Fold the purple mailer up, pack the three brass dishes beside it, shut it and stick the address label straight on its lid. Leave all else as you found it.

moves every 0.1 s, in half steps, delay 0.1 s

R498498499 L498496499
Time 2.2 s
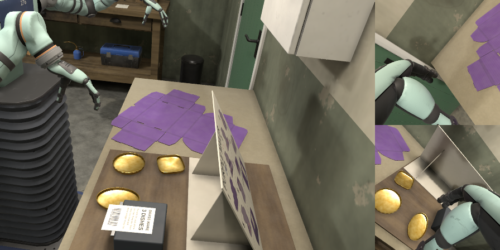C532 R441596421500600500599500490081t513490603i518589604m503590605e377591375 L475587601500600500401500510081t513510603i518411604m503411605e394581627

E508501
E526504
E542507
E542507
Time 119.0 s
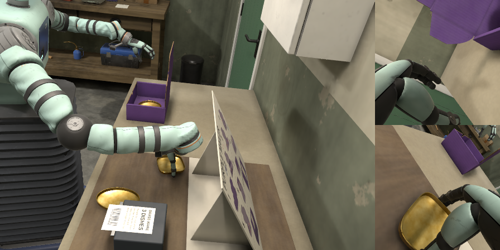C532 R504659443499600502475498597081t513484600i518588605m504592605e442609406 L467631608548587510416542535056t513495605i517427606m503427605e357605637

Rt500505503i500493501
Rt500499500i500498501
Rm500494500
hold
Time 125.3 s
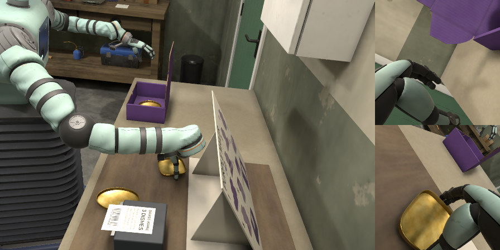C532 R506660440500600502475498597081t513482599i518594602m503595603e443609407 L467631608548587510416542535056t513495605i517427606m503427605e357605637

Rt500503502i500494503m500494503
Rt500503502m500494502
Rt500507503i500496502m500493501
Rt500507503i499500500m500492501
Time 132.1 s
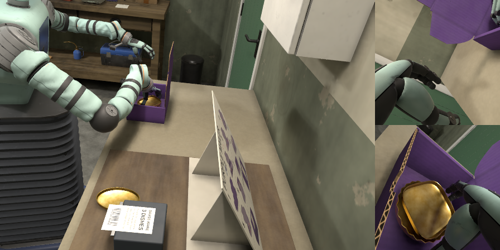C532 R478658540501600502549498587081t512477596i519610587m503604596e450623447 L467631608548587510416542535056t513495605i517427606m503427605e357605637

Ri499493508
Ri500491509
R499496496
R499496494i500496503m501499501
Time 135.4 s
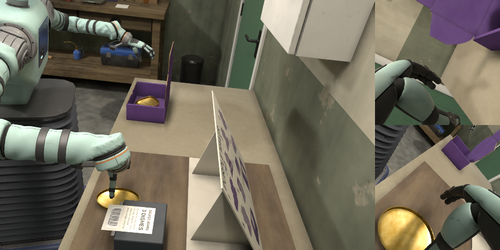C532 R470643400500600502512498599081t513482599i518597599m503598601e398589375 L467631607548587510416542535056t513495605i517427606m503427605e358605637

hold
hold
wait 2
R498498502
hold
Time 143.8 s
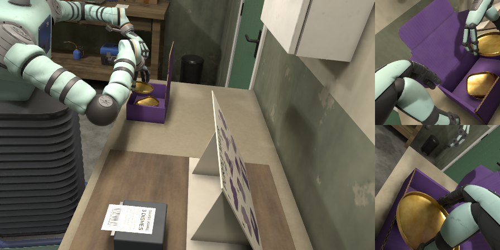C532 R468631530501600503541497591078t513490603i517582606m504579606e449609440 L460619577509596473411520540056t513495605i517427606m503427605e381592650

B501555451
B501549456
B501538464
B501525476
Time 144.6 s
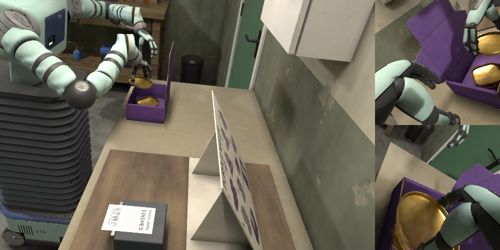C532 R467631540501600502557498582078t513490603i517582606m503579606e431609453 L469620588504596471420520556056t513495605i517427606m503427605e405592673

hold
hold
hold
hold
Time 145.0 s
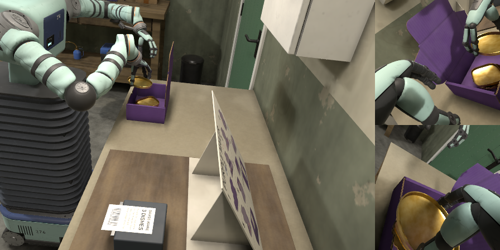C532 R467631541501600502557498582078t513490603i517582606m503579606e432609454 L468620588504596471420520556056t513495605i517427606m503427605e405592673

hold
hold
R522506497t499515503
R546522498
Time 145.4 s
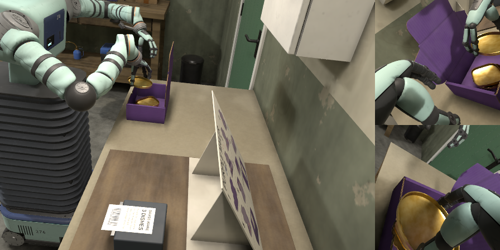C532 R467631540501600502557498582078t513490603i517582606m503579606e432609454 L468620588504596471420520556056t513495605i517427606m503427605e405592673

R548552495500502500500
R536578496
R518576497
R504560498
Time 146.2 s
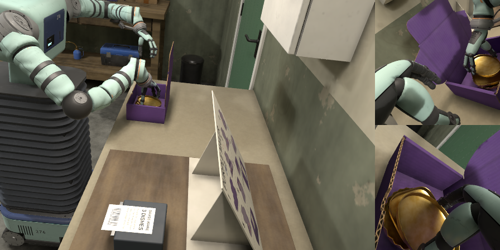C532 R478654540501600502558498582078t512490603i517582606m503579606e426620458 L468620588504596471420520556056t513495605i517427606m503427605e405592673

hold
Rt501513503i500492501m500492500
Rt500504501i500497500m500498500
Rt500499500i500501500m500501500
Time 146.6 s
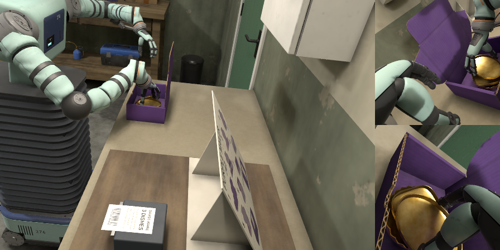C532 R478654540501600502558498582078t512489603i517582607m503579605e426620458 L468620588504596471420520556056t513495605i517427606m503427605e405592673

Rt500499500i500502500m500502500
Rt500499500i500503500m500503500
Rt500499500i500503499m500504500
Rt500496498i500507497m500509500
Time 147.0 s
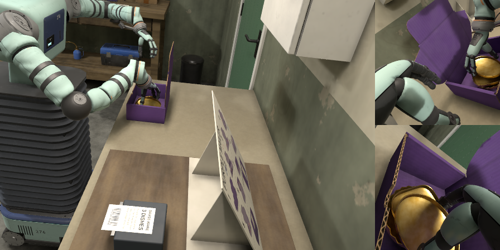C532 R478654540501600502558498582081t512487602i517583606m504580605e426620458 L468620588504596471420520556056t513495605i517427606m503427605e405592673

Rt500494497i500512494m500518496
Rt501496497i500510495m500520494
Rt501499499i500506498m500517494
hold
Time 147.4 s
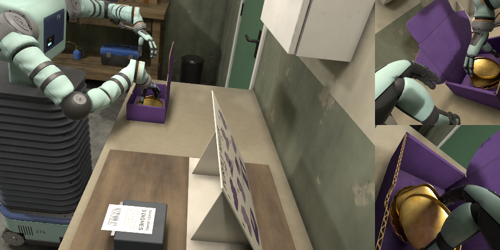C532 R478654540501600502558498582081t512483600i517593602m504593603e426620458 L468620588504596471420520556056t513495605i517427606m503427605e405592673

Rm500498500
Ri500499500m500494502
hold
hold
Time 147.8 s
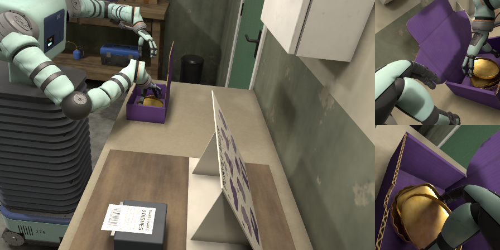C532 R478654540501600502558498582081t513484600i517595602m504599601e426620458 L469620588504596471420520556056t513495605i517427606m503427605e405592673

Rm500498501
hold
hold
Le502524494
Le501564482
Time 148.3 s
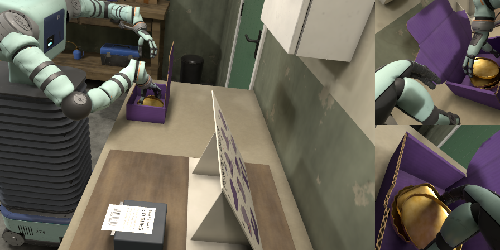C532 R478654540501600502558498582081t513484600i517595601m504595602e426620458 L469620588504596471420520556056t513495605i517427606m503427605e405592673

Le500592468
Le502600458
Le505596448
Le507592438
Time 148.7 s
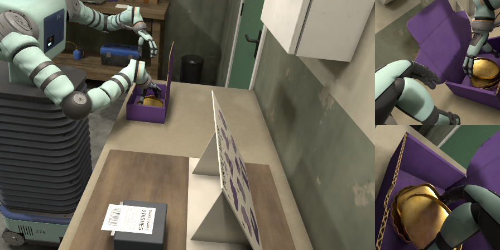C532 R478655540501600502558498582081t513484600i517595601m504595602e426620458 L468620588504596471420520556056t513495605i517427606m503427605e404609667

Le508586429
Le510578421
Le512568417
Le511542441
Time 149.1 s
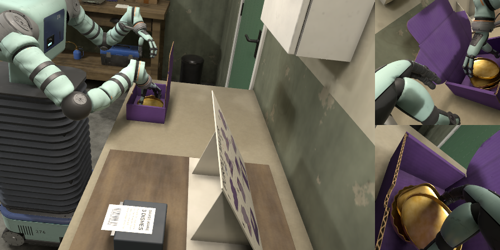C532 R478654540501600502558498582081t513484600i517595601m504595602e426620458 L468620588504595470420521556056t513495605i517427606m503427605e405629652

hold
hold
hold
R498498500e494512508
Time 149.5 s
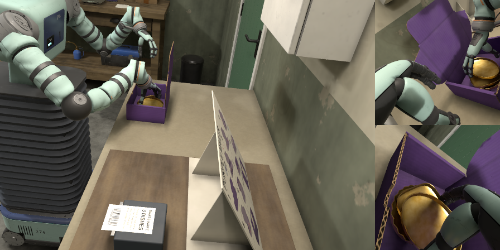C532 R478654540501600502558498582081t513484600i517595601m504595602e426620458 L468620588504596471420520556056t513495605i517427606m503427605e406634645

Re481534523
Re470552536
Re466554544
Re470546544
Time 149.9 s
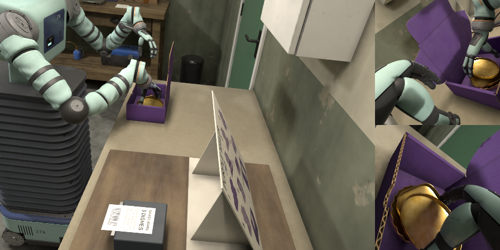C532 R478654540501600502558498582081t513484600i517595601m504595602e421630464 L468620588504596471420520556056t513495605i517427606m503427605e406634645

hold
hold
hold
R498468498t500505503i500495503m500495503e508494504 L506492496t500499500
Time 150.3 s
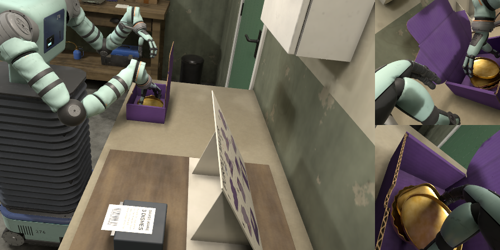C532 R478655540501600502558498582081t513484600i517595601m504595602e419633467 L468620588504596471420520556056t513495605i517427606m503427605e407634645

R496438494500496498500t500510504i500490504m500490503 L516486491500504498500t500495500i500502500m501502500
R489418473504478492500t500512504i500487504m500488503 L525480487501522490500t500499500i500501500m501501500
R479410447509458485500t500512502i500488502m500488501 L531476484501542482500t500496500i500502500m500502500e539492476
R470426419511446483500i500491500m500488500 L533476484501556476500t500501500i500499500m500499500e544490470
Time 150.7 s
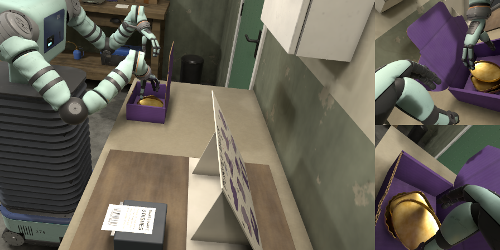C532 R476641536505600504548494588079t513493604i517584605m504585605e421629464 L473617587505596471428524566052t513493605i517428606m504428605e411632644

R465448398511444481500t500504500i500490500m500489500e464484418 L533476484501560474500e549482471
R476452393511444481500i500496500m500495500e466480426 L533474484501560474500m500499500e553474473
R495444398511442481500t500504500i500496500m500496500e487464443 L533474486503562472500e557466475
R528430420511442481500t500505500e527448473 L533476486503562472500e557460475
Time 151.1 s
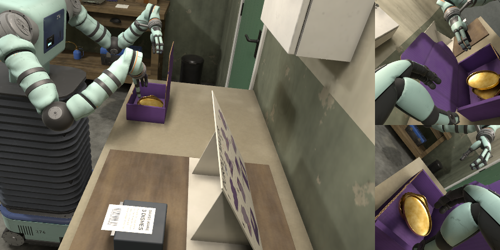C532 R471629515516597517506482598063t513499604i517574605m504574606e416624447 L481612583509594468471533590053t513493605i517427606m504427605e421628638

R559418447511444483500t500505500 L533478486501560472500e557454473
R574414462511444481500t500501500 L535476488501560474500e559448473
R574416468511446481500t500506500i500496500m500498499 L535476488503562474500e559438471
R559430475507456484500t500503500i500499500m499500500 L533476488503562472500
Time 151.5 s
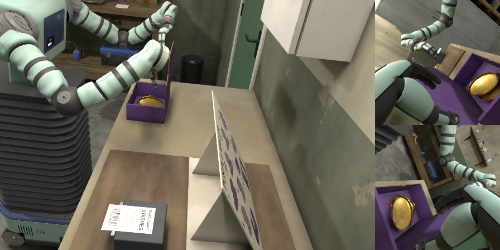C532 R485611504518593533461476589057t513503604i517573605m504572605e426610445 L490607580512592463522533592054t513493605i517427606m503427605e434618632

R539448482505468488500t500504500i500498500m500499500 L529474486501558472500
R518472491502484494500t499500500i500502500m500501500 L521478489501546478500
R504490496 L516482493501534484500
Rt500499500m500501500 L508490498502518492500
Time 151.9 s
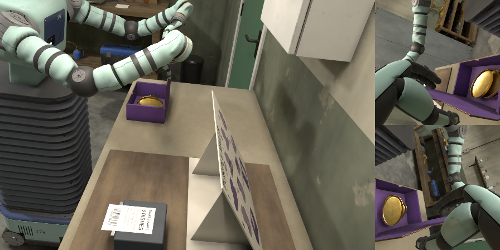C532 R493602501517590540442476578052t513507604i517572605m504572605e436595451 L496603577513590459562525574054t513493605i517427606m503427605e445603627

hold
hold
hold
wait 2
L496496500
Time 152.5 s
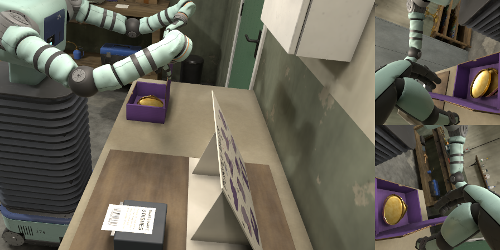C532 R493603500517590540443477578054t513506604i517573605m504573605e436595451 L497603577513590459566523571054t513493605i517427606m503427605e446599625

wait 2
R497518514500500496500 L496520492500500496500e496512498
R499542526500500494500 L497542484500500494500e492526494
R503550528 L501550480e495530482
R505546524500504498500 L503548476500498498500e495528474
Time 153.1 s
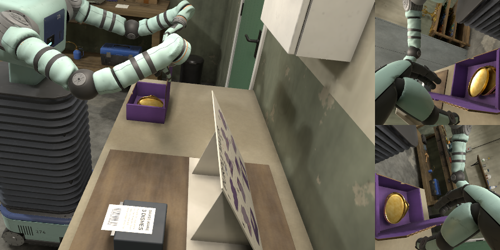C532 R493609504520590539442478578054t513506604i517573605m504573605e436601454 L497609575515590459567522571054t513493605i517427606m503427605e445604624

R503534520500518500500 L501536478500482500500e487538481
R497520518498538504500 L495520482502462504500e476550491
R487508515496558508500 L485508487504442508500e466562504
R481500513499570510500 L479498489505430510500e458562510
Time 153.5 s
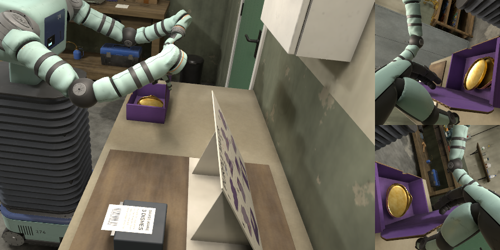C532 R494616508524590535455478586054t513506604i517573605m504573605e433608454 L498616571520590462555522580054t513493605i517427606m503427605e442612622

R479496513501570512500 L475496489503430512500e460554508
R479496513501566512500 L477496489501434512500e464542504
R481498519503560512500e476526493 L479498485499440510500t501497500i500501500m500501500e470536498
R481496525503556510500t501502500e484522503 L479498479497444510500t501492500i500504500m499502500e476530491
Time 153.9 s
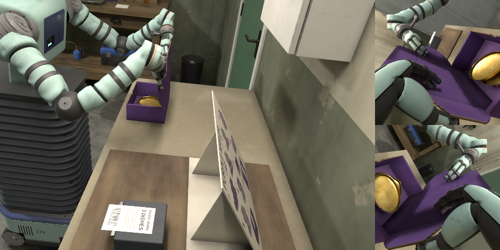C532 R490616510530593520506478597055t512505604i517573605m504572605e424616448 L494616569528593477506522597055t512495605i517427606m504428605e433624625

R483496529502548508500t502502500m499501500 L481496475496452508500t502490500i500505500m500503500e483522485
R488496531504540506500 L482496471498462506500t502492500m500502500e491516480
R490498531502526504500 L486498471498474504500m500502500
R493498526500514502500t503503500m499502500 L491498472500484502500t501504500i500496500m500497500
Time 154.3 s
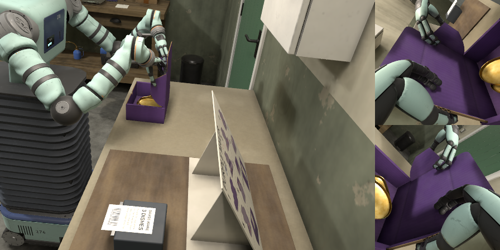C532 R487616516530595511542476587055t511504604i517573605m504572605e421620449 L490616564529595486469524592047t511491605i517431606m504430605e429629622

R495498520t503503501 L493498480t502505500
R497496510t503501501i500503500m499505500 L493494490i500497500m500497500
R494484492t504500501 L495484510500502500500t503506500i500495500m500496500
R491472472m500506500 L496472530
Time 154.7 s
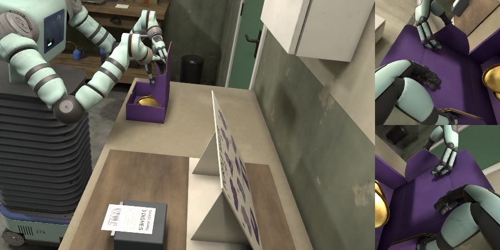C532 R487616520530595509548477585055t511505605i517573605m503573605e423620452 L489616560529595488462523589055t511496604i517428606m504428605e429630620

R489460452505500510500t503500500 L497460548497500510500
R491452438511500519500m501500500 L497452562491500520500
R498454430518500529500t501500500m501498500 L506456572486500531500t501499500m500499500e517454549
R512464427524502537500t498499500m500498500 L520464571482500539500t500498500e518452541
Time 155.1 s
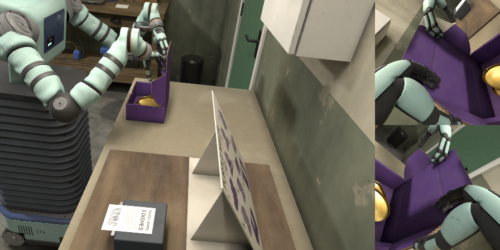C532 R485609510523596513549477584060t515504605i517576605m503578605e422614444 L488609569522596484461523589063t513500605i517424606m504425605e432623629

R541478444526502541500 L547478550480498543500t499497500e529450515
R562494469524500539500 L565494523480498541500
R556520505518500531500 L556520489484500533500
R536540536513500521500 L534540462489500523500
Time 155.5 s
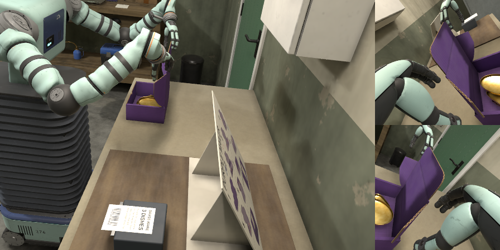C532 R492604499495595531557477579060t513503605i517576605m503576605e426605442 L497604580491595470453523585061t513498604i517424606m504424605e437612633

R514538541507502510500 L512540457495498510500
R500528534 L496528466500498502500
R495514520 L491512480
L496502494
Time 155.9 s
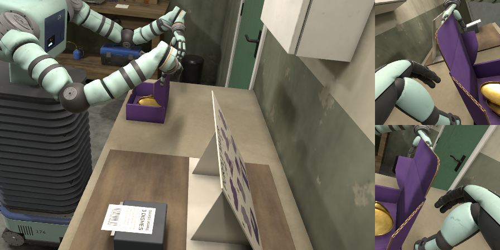C532 R497612506485592537559478577060t513503605i517576605m503576605e429608448 L501612572481592465450521584060t513497604i517424606m504424605e439614626

hold
hold
hold
hold
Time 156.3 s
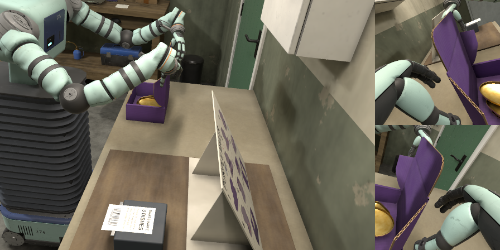C532 R497613507485592537560478577060t513503605i517576605m503576605e429609449 L501613571481592465450521584060t513497604i517424606m504424605e439614625

R482510507506512504500e484528501 L478510495494486502500
R469522516512526505500 L461522488486472507500
R467514520516532507500 L463514486485466511500e456558498
R473502519517532509500 L473502485487466513500
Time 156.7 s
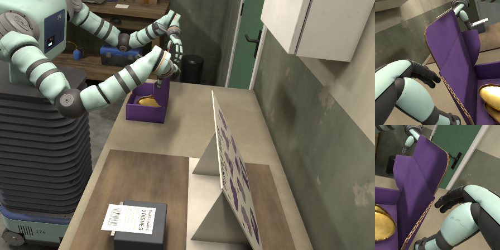C532 R494616509487590542567476570060t513503605i517576605m503576605e425614448 L497616570483590459441524577060t513497604i517424606m504424605e434621627

R481500523513526509500 L479500477488474509500
R487498527506516506500 L485500473492484504500
R491498528500504500500t501501499 L489498473500496500500
R492498530496494494500 L489498473504506496500t502499500
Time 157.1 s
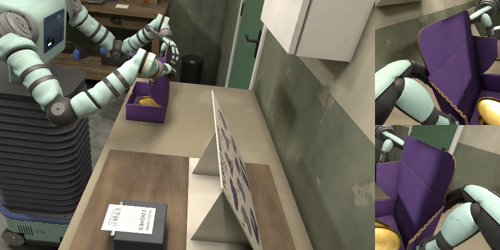C532 R490616514491585552581475554061t512502605i517576605m503576605e420620447 L493616565486585449425525562061t511498604i517424606m504424605e428629625

R481500525493488482500 L479500479507512482500t502498500
R469504518490486470500t502502500 L467504486506514470500t503498500
R457510512494486460500 L455510490502514460500e453546482
R448516507500486456500t502501500i500502500m500501500e441562511 L448516497496514454500t502497501i500499500m500498500e435558479
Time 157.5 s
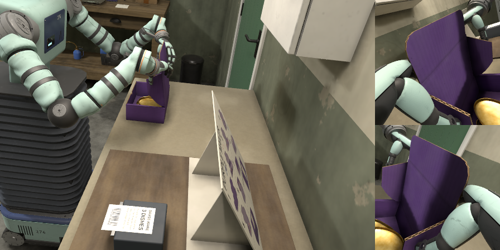C532 R487617519499588547573469560062t512502604i517576605m503576605e418623448 L489617560494588453433531568063t512500604i517424606m504424605e426631624

R446524507497482452500t502501501 L446524499497518452500e427558480
R448532509493480450500t502500501m500502500 L446532497501522450500i500498500m500498500e425550480
R452538509493480452500 L452538497503520452500e423544478
R456542506494480454500i500501500 L456542498502518454500i501498499m500499500e423536482
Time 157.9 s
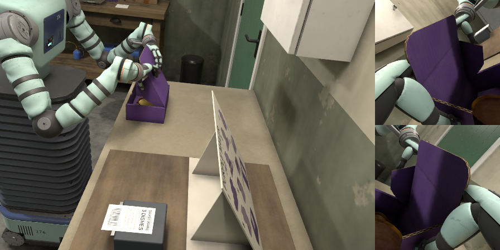C532 R477623521524585547550448569065t513500604i517577605m503577605e404636450 L479623560519585451458552574065t513500604i517423606m504423605e410644620

R464544504494482458500i501501500 L462542498502518458500e432524502
R472540503494484464500 L470540498502516464500e446514511
R484524503497490478500 L484524499501510478500
R494508502t500504500 L494508498t499496501i502501501
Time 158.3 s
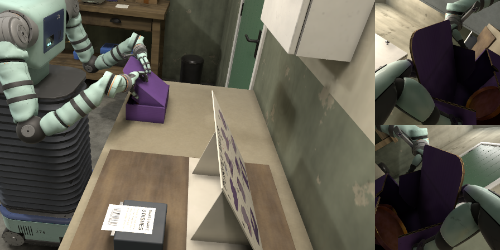C532 R470632522543577548522440577067t514498604i517579605m503578605e389644454 L471632560539577448485560578067t514501604i517420604m504422605e395650619

Rt499505500
Li502502501
Lt499495500
Rt499505501 L498498500500500500500t499496500i500504500m500502500
Rt499506501 Lt499492501i500506501m500503500
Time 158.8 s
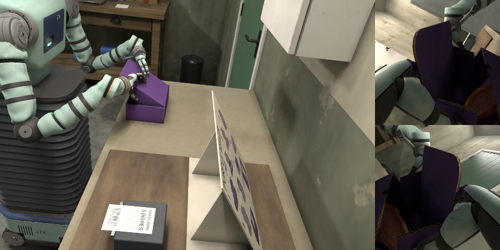C532 R469633522545575548519439577067t514499604i518579605m503578605e388644454 L471633559540575448488561578067t514501605i518420605m504422605e393650619

Ri501499501 Lt500490501i500508501m500504500
Rt498506501
L498498500500500500500t500491500i501508500m500502500
Ri501499500 Lm500502500
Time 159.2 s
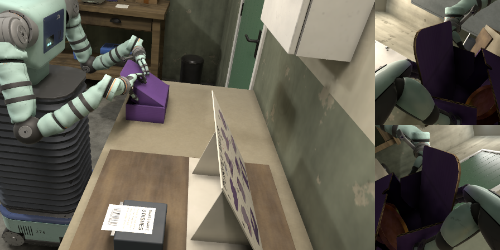C532 R469633522545575548519439577066t513500605i518579606m503578605e388644454 L471633559540575448488561578061t513497605i517422606m504426605e393650619

Lt500493500i500508500
Lt500493500i500509500m500503500
Rt500503500i500501500m500502500 Lt500493500
Rt500500501i500503500m500504500 Lt500497500i500504500m500501500
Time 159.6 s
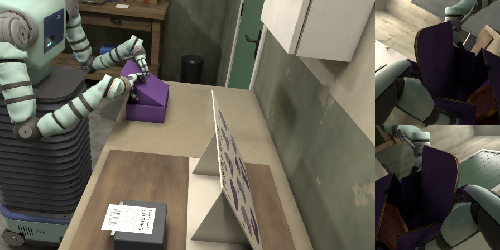C532 R469633522545575548519439577065t512501605i518579606m503578605e388644454 L471633559540575448488561578056t513495605i517424605m504428605e393650619

Rt500499500i500504500 Lt500501500i500499500m500498500
Rt500499500 Lt500502500i500498500m500497500
Rt501499500 Lt500502500i501497500m500496500
Ri499500500 Lt500502500i501497500m500496500
